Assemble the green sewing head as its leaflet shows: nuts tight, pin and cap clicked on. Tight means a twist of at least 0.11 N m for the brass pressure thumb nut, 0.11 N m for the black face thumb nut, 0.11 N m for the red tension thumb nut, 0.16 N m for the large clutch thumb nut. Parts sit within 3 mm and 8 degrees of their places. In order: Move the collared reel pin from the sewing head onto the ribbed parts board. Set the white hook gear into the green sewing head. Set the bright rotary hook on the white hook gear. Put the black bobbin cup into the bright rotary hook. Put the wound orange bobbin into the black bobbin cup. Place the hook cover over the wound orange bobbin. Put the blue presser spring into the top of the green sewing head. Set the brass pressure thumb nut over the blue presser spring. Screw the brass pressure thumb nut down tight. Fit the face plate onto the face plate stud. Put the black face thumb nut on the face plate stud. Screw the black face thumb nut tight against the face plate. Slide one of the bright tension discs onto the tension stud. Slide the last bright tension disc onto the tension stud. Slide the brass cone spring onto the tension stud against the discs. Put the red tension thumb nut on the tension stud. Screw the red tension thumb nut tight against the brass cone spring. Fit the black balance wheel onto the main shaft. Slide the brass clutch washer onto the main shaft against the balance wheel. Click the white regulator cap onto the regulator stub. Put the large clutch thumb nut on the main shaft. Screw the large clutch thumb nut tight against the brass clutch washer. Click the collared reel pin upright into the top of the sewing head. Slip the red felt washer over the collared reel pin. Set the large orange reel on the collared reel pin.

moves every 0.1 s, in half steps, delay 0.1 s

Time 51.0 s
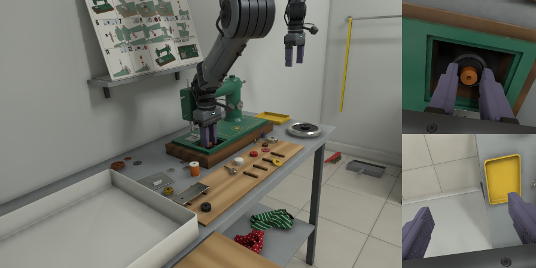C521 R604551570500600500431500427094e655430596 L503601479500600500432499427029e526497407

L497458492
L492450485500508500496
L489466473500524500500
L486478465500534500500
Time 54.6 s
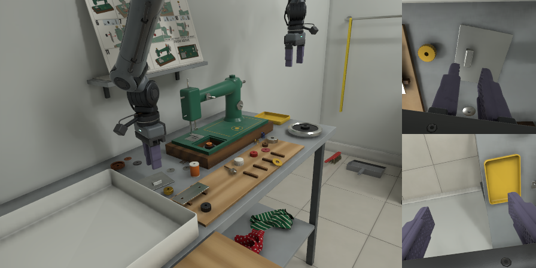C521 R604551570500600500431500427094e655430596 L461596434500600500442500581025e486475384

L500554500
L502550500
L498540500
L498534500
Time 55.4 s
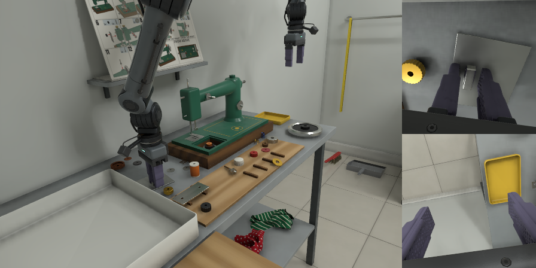C521 R604551570500600500431500427094e655430596 L461611434500600500442500581025e489483393

hold
hold
hold
hold
hold
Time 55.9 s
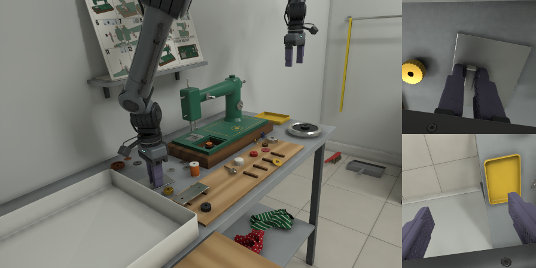C521 R604551570500600500431500427094e655430596 L461611434500600500442500581011e489483393

L500494500
L500472500
L502446500
L513428505500498500500
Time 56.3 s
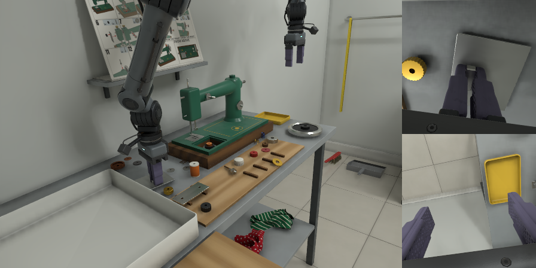C521 R604551570500600500431500427094e655430596 L461606434500600500442500581011e488479389

L526420515500494500500
L546422529500492498500e508470465
L561430542500492498500
L573458556500490500500
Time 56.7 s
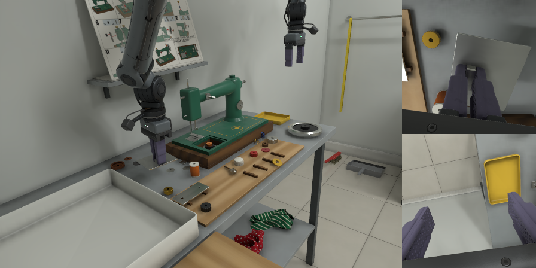C521 R604551570500600500431500427094e655430596 L468589439500600500438500579011e489472381

L576484570500490500500
L579500580500490500500
L577504580500490500500
L579506578500492500500
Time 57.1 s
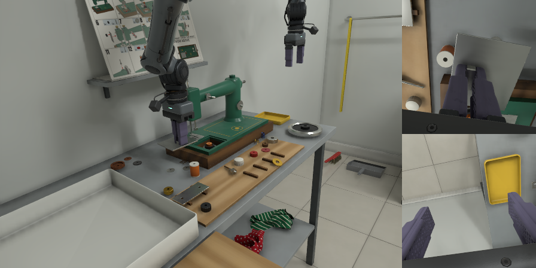C521 R604551570500600500431500427094e655430596 L485586454500600500432500574011e497481386

L577504576502492500500
L572504572502492500500
L563508563500492500500
L545520543
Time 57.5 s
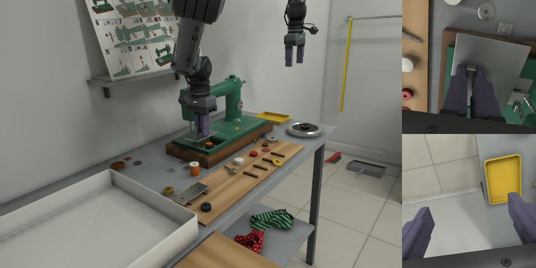C521 R604551570500600500431500427094e655430596 L502587471500600500428500569011e504490395

L525530523
L507522509
hold
hold
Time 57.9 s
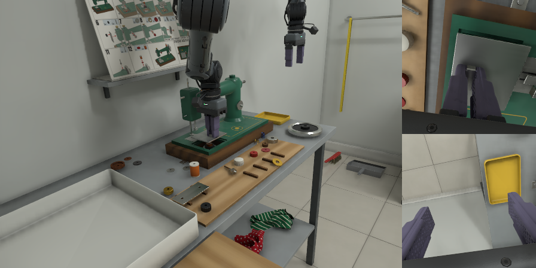C521 R604551570500600500431500427094e655430596 L506592476500600500427500568011e504492399

hold
hold
L500518498500498500500
L500534498
L500530500
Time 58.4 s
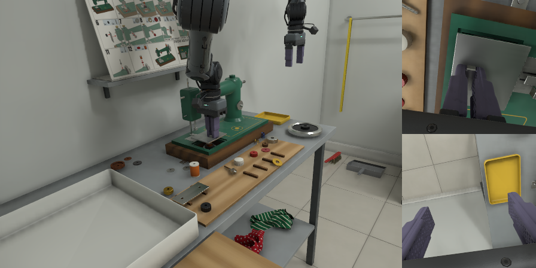C521 R604551570500600500431500427094e655430596 L506595475500600500426500568011e503493400

L500520500
hold
L500502500
hold
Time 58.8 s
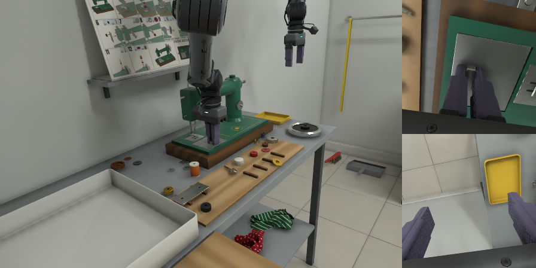C521 R604551570500600500431500427094e655430596 L506599475500600500426500568011e503493401

hold
L500500500500500500512
hold
hold
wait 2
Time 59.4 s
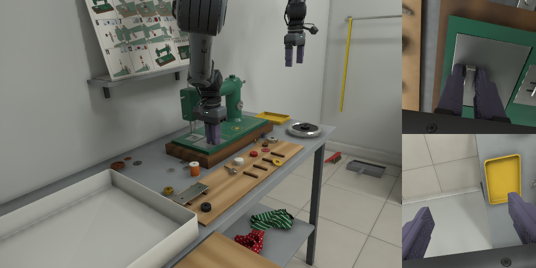C521 R604551570500600500431500427094e655430596 L506599475500600500426500568023e503493401

hold
L500496500500500500505
L508476499
L516458498500498498500
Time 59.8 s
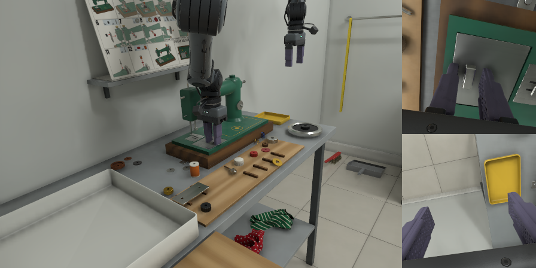C521 R604551570500600500431500427094e655430596 L507596475500600500426500568028e503493400

L522468496498492496500
L524488497496486496500
L528496499493482495500
L532496496493482495500
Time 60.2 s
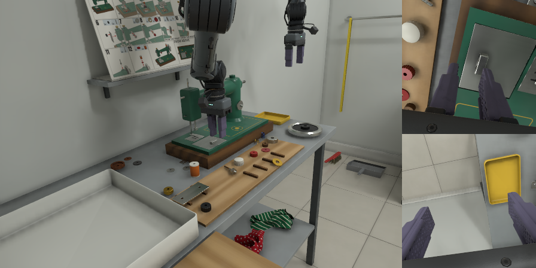C521 R604551570500600500431500427094e655430596 L512592475503600497420504560028e509493399

L544498495491476493500
L558498494489468493500
L568496492487466493500
L568496492487468493500
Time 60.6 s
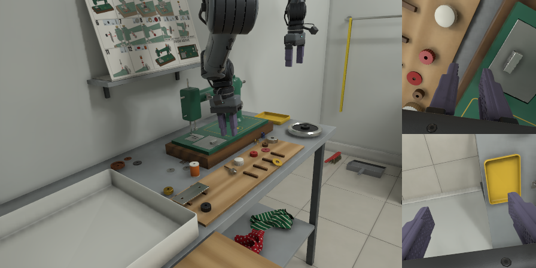C521 R604551570500600500431500427094e655430596 L524591473510599491410513541028e520494400

L568496492485468494500
L566496493485466494500
L564496495485466494500
L560496497483468494500
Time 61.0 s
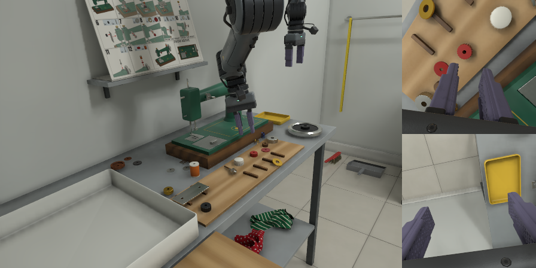C521 R604551570500600500431500427094e655430596 L537590472517597484404520518028e529495401

L555498504481468496500
L549498511484468498500
L544498517486470500500
L539500522489470505500
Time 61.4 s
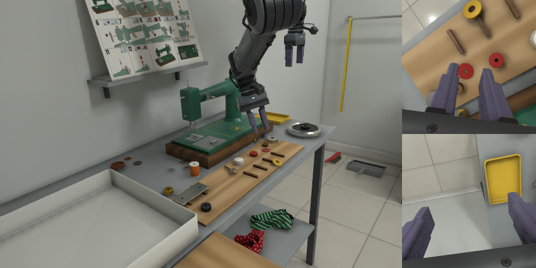C521 R604551570500600500431500427094e655430596 L549590473525594477403523491028e539495406

L532502533497468512500
L525504542504470518500
L519506546506470517500
L514506553506468517500
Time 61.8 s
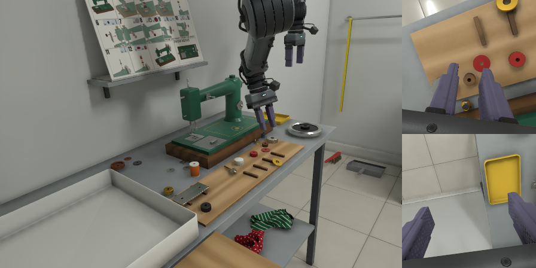C521 R604551570500600500431500427094e655430596 L556591482519597482407512465028e536498411

L511504559506468517500
L507504562508470517500
L503506564510470517500
L503506562510470515500
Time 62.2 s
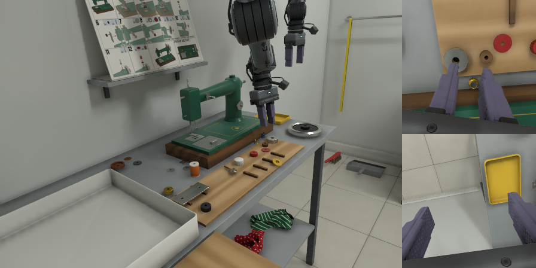C521 R604551570500600500431500427094e655430596 L558592496509599491417503444028e531501421

L503504546509474511500
L502502532507480509500
L500504522505484508500
L501506526507484507500
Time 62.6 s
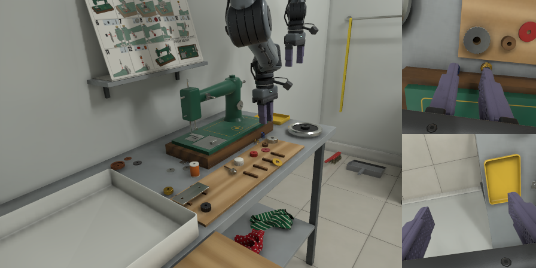C521 R604551570500600500431500427094e655430596 L558593504503600497427500432028e531502427

L503522524504488504500
L502538522502494502500
L502526514
L501508506
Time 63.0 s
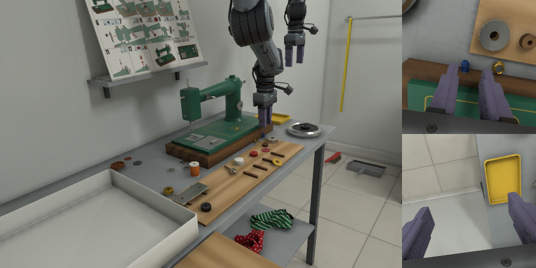C521 R604551570500600500431500427094e655430596 L559598509500600500432500426028e534503434

hold
hold
L500518500
L500534500500502500500
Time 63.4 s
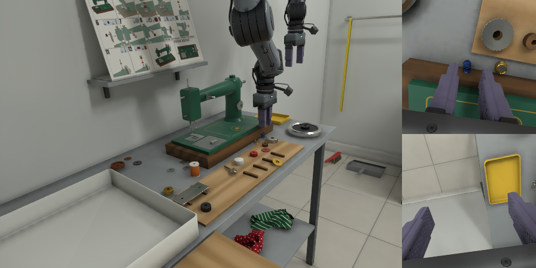C521 R604551570500600500431500427094e655430596 L559600509500600500432500426028e534502434

L500534502
L502528502
L500526500
L500522500
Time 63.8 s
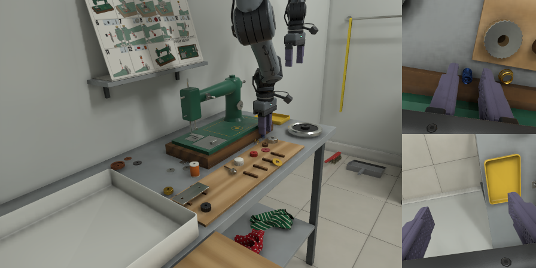C521 R604551570500600500431500427094e655430596 L559607509500600500432500427028e536502438

L500514500
L500504500
hold
L500500500500500500497
hold
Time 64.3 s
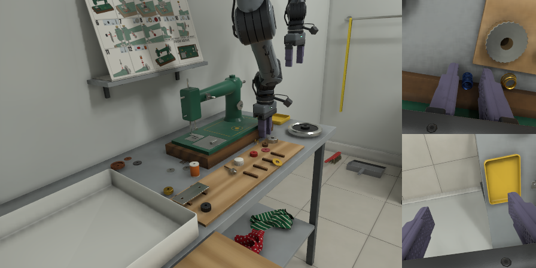C521 R604551570500600500431500427094e655430596 L559609509500600500432500427028e536502439

hold
L500498500500500500497
hold
L500500500500500500497
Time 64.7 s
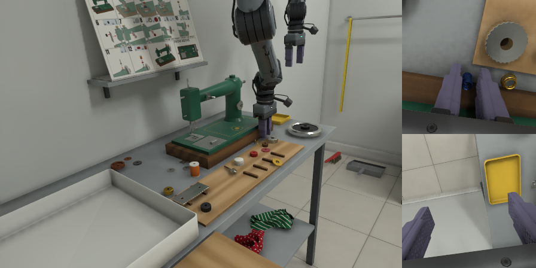C521 R604551570500600500431500427094e655430596 L559609509500600500432500427022e536502439

hold
L500500500500500500497
hold
L500500500500500500497
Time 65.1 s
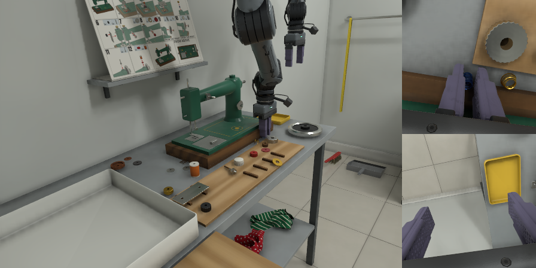C521 R604551570500600500431500427094e655430596 L559609509500600500432500427016e536502439

hold
L500500500500500500497
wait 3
L506494495
L509486493
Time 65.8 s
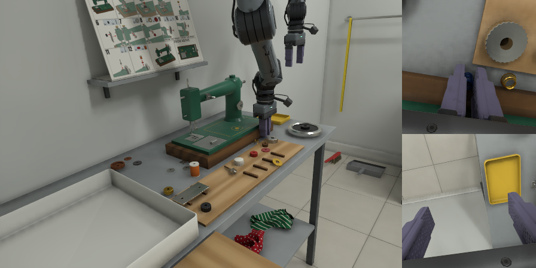C521 R604551570500600500431500427094e655430596 L559609509500600500432500427013e536502439

L507474493
L502464498
L500458498
L500460498
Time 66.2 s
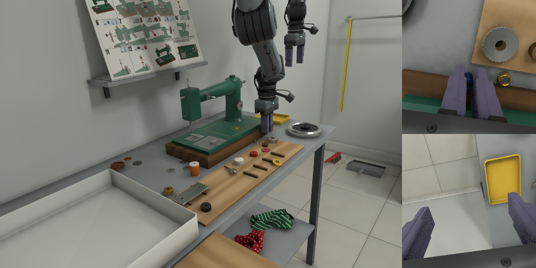C521 R604551570500600500431500427094e655430596 L560602508500600500432500427013e535502434

L500474500
hold
hold
hold
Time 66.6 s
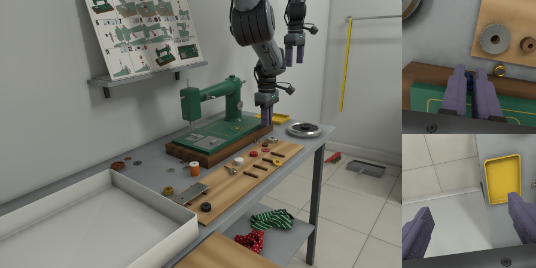C521 R604551570500600500431500427094e655430596 L560597508500600500432500427013e534502433

R500496500 L500496500
R500484500e500484500 L500484500e500484500
R500468500e498466500 L500468500e500466502
R500454500e500456500 L500456502e500458500
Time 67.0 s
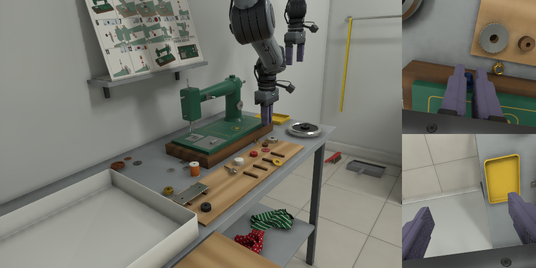C521 R604547570500600500431500427094e655426596 L560593508500600500432500427013e534499433

R500450500e506456497 L500452502e498460498
R500456500e504460498 L502456498e498460498
R500458500e502460500 L500456500e498460498
R500460500e500460500 L500460500e500460500
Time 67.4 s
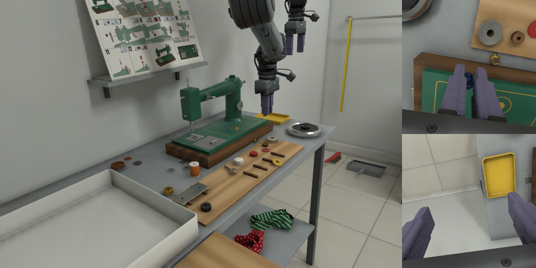C521 R604537570500600500431500427094e656416595 L560583508500600500432500427013e533490432

R500466500e496464502 L500468500e502460502
R502482500e491474505 L500480500e505466506
hold
hold
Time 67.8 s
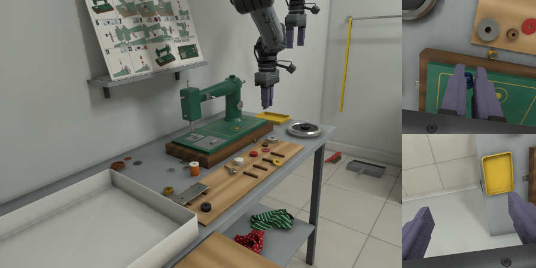C521 R604532570500600500431500427094e655410596 L560578508500600500432500427013e534483433

hold
hold
L500500500
L490492497500494500500
L473480495500486500500
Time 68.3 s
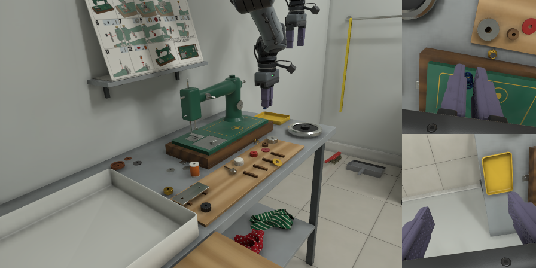C521 R604532570500600500431500427094e655410596 L560578508500600500432500427013e534483433

L457468491500476500500
L444460488500470500500
L438454487500466500500
L436452487500464500500
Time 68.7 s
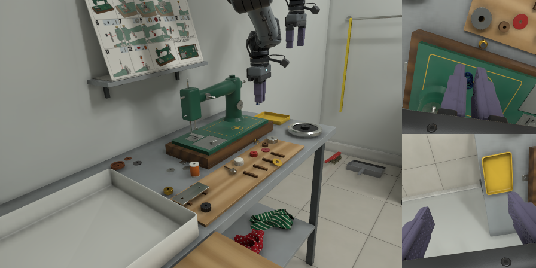C521 R604532570500600500431500427094e655410596 L550570506500600500448501415013e530483424

L438454487500466500500
L436454489500466500500
L436456489498466500500
L436456487498466500500
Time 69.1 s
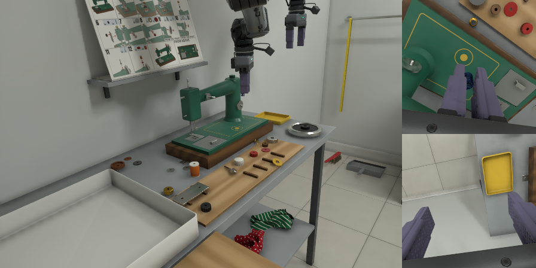C521 R604532570500600500431500427094e655410596 L535560503501600501472501404013e527482418

L436456487500466502500
L436456487500464502500
L434456487500464500500
L434458487498466500500
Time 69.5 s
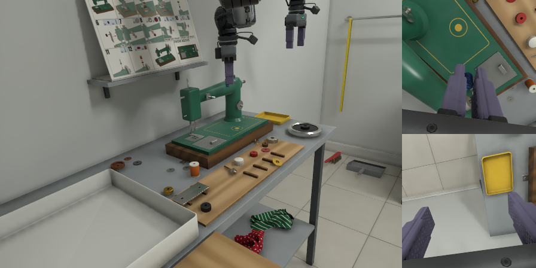C521 R604532570500600500431500427094e655410596 L521550500500600501499501400013e522481414

L434458487498466500500
L432458489500466500500
L434458487500466500500
L434458485500466500500
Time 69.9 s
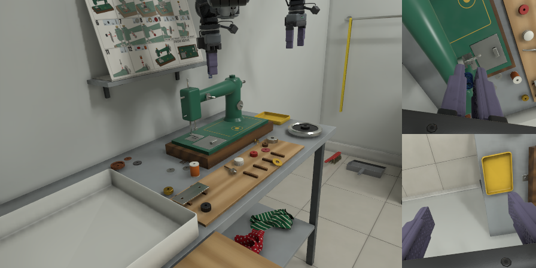C521 R604532570500600500431500427094e655410596 L506540497500600500526500403013e516480413

L436462487498466500500
L443466490498466500500
L453482493500474500500
L469508493500486500500
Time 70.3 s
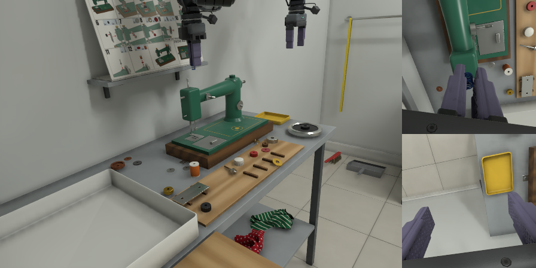C521 R604532570500600500431500427094e655410596 L493532495500600500550500413013e510480413

L485518496
hold
hold
hold
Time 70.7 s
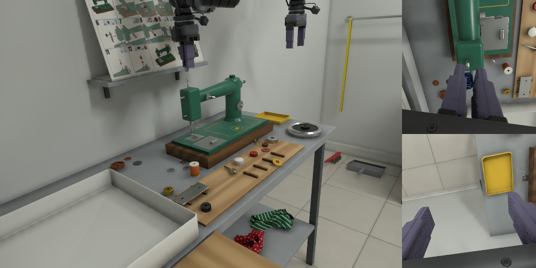C521 R604532570500600500431500427094e655410596 L490534494501600500553500415013e513481414

hold
L500516500
L500530500500500502500
L502530502
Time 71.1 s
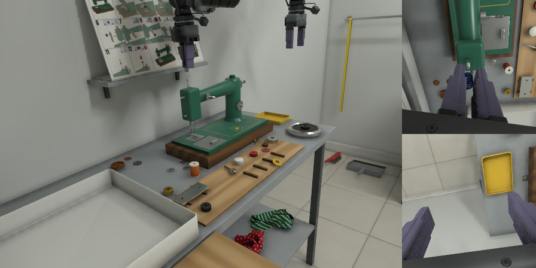C521 R604532570500600500431500427094e655410596 L489537494500600500553500415013e516481415

L500524500
L500518500
L500514500
L500508500
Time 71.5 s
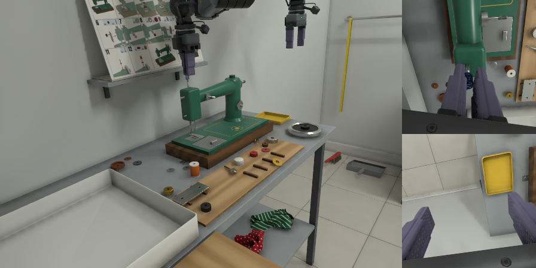C521 R604532570500600500431500427094e655410596 L490542494500600500553500415013e522482417

hold
hold
hold
L498516500
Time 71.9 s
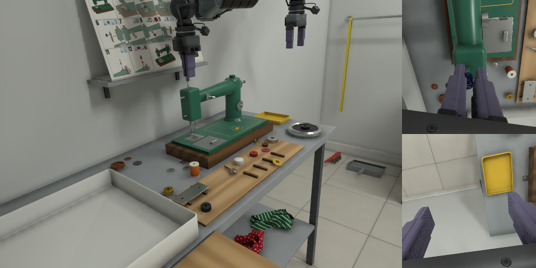C521 R604532570500600500431500427094e655410596 L490542494499600500553501415013e522482417

L498532500
L502534502
L500526500500500500513
L500514500
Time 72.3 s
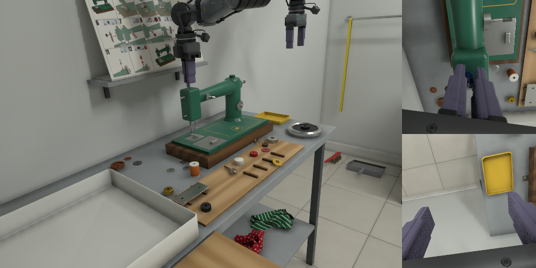C521 R604532570500600500431500427094e655410596 L490548494500600500553500415012e529482421

hold
hold
hold
hold
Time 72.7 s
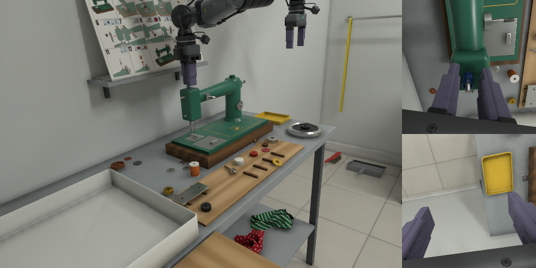C521 R604532570500600500431500427094e655410596 L490549494500600500553500415025e532482422

L500494500
L500470500
L504446496500500502515
L525454473505506508500
